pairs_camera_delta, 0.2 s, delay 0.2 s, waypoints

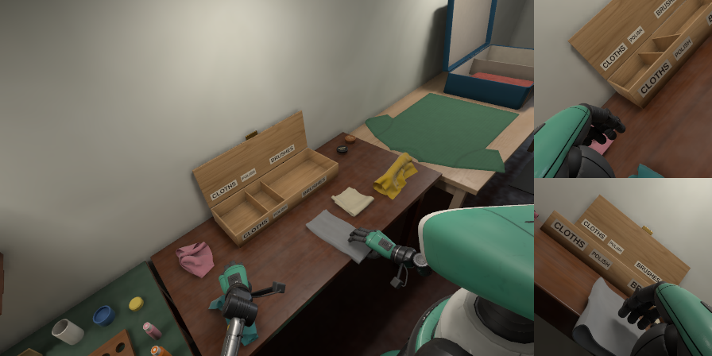R 336 254 1003, -34 32 89, -63 -78 4, 60, tips 15 9 125, 21 83 125, 4 84 125, -12 83 122, -27 83 111. L -70 322 823, 7 58 81, 35 75 -56, 80, tips 15 1 124, 21 -94 125, 3 -94 125, -13 -95 122, -28 -96 107. Base. Camera 1692, -15 -75 -65

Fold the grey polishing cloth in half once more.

R: position x=+3 y=-1 z=-6 rotation rx=+0.0 ry=+0.0 rz=+0.0 grip=-14 thumb thumb_x=+0 thumb_y=+6 thumb_z=+0 index index_x=+0 index_y=-8 index_z=+0 middle middle_x=+0 middle_y=-8 middle_z=+0 ring ring_x=+0 ring_y=-8 ring_z=+0 little little_x=-1 little_y=+7 little_z=-2 | L: position x=+0 y=+0 z=-1 rotation rx=-0.2 ry=+0.1 rz=+0.0 thumb thumb_x=+0 thumb_y=+0 thumb_z=+0 index index_x=+0 index_y=+0 index_z=+0 middle middle_x=+0 middle_y=+0 middle_z=+0 ring ring_x=+0 ring_y=+0 ring_z=+0 little little_x=+0 little_y=+0 little_z=+0 | base forward=+0 left=-1 turn_left=+0.0
